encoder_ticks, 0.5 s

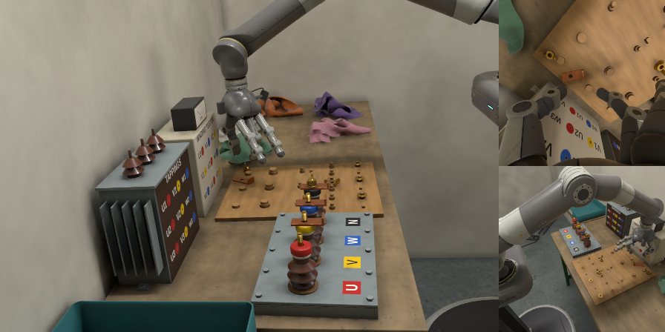R joints 12 57 10 64 -29 70 -152, 756 -78 113, -1 0 -100, -67 74 0, 54, tips 0 -40 176, 30 124 157, 0 38 178, -30 124 157. Torso joints 797. Camera 546 1253 573, 14 -93 -35, -99 -11 -10
2180,2701,2162,2780,1715,2841,316,54,0,-40,176,30,124,157,0,38,178,-30,124,157,797

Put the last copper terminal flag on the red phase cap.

2202,2747,2174,2745,1705,2825,244,55,0,-40,176,30,124,157,0,38,178,-30,125,157,797
